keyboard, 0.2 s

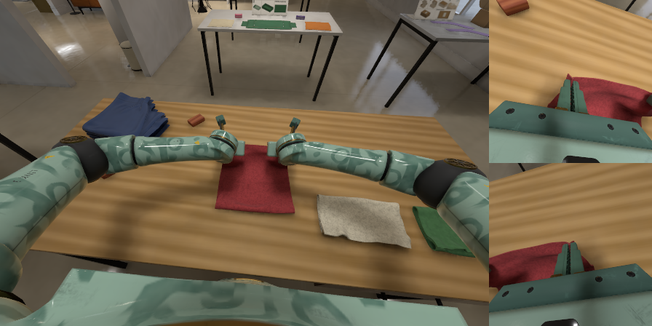R 134 502 444, 4 74 67, 100 1 -6, 3. L -50 499 450, 5 75 66, 100 -1 -7, 4. Base. Camera 1421, 0 80 60, 100 0 0

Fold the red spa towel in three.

R> w1 x3 L> w1 x2 B -19 0 0.0
